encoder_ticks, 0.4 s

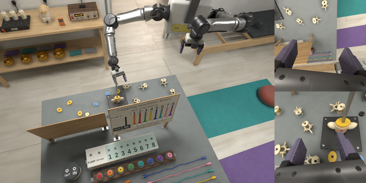R joints 10 78 -40 95 -32 15 -83, 488 -479 148, 74 44 -52, 51 -86 0, 69. L joints 119 4 -93 71 -63 99 -112, 515 -56 560, 0 0 -100, 0 100 0, 94. Torso joints 613. Base. Camera 1289 -362 1258, -54 1 -84, -6 100 5
2156,2936,1595,3130,1687,2214,1106,69,3398,2095,994,2855,1335,3170,777,94,613,0,0,2048

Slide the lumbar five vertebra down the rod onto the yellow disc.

2379,2858,1431,3108,1525,2327,1198,69,3397,2096,993,2856,1335,3169,777,94,614,0,0,2048
